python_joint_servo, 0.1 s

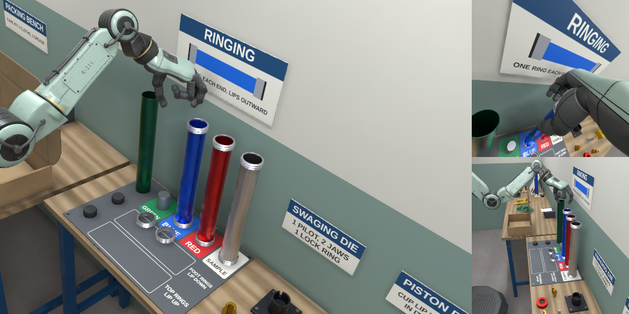R joints -14 31 97 -25 -87 37, 763 101 393, 22 4 -98, 86 -48 17, 60, tips 19 17 149, 31 96 150, 8 96 150, -13 48 79. Torso joints 790. Camera 150 -728 918, 61 57 -55, 76 -63 18
arm.servo_j([-0.250, 0.548, 1.695, -0.431, -1.517, 0.649])
arm.gripper.move(0.060)
arm.move_thumb(0.019, 0.017, 0.149)
arm.move_index(0.031, 0.096, 0.150)
arm.move_middle(0.008, 0.096, 0.150)
arm.move_ring(-0.013, 0.048, 0.079)
torso.move(0.790)

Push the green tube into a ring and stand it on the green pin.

arm.servo_j([-0.337, 0.522, 1.711, -0.521, -1.484, 0.776])
